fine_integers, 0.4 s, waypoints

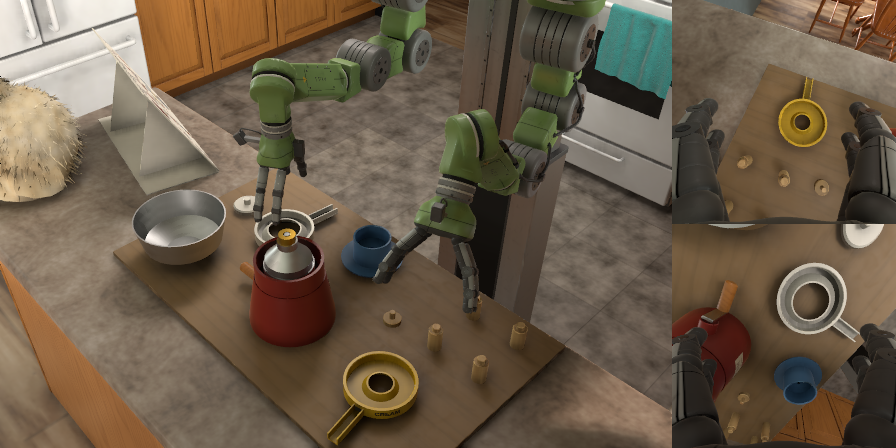R 510 -114 174, 0 0 -100, -87 -50 0, 126, tips 19 -83 142, 18 82 142, -18 83 142, -18 -83 142. L 572 320 246, 61 21 -77, 33 -94 0, 126, tips 18 74 147, 18 -75 146, -18 -75 146, -18 74 146. Base. Camera 1249 840 1057, -53 -57 -63, -72 69 -1
51003,-11379,17424,27196,-15710,-39,12610,1873,-8328,14192,1842,8244,14189,-1842,8268,14153,-1842,-8297,14152,57239,32005,24608,-28096,-4852,-10206,12610,1849,7416,14676,1842,-7451,14629,-1842,-7451,14615,-1842,7385,14632,0,0,0

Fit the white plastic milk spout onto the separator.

48525,-14679,13360,31077,-4030,-19,12610,1873,-8340,14185,1842,8267,14179,-1842,8337,14141,-1842,-8299,14154,57231,31989,24624,-28088,-4854,-10211,12610,1848,7319,14696,1842,-7441,14637,-1842,-7441,14623,-1842,7357,14640,5,6,2
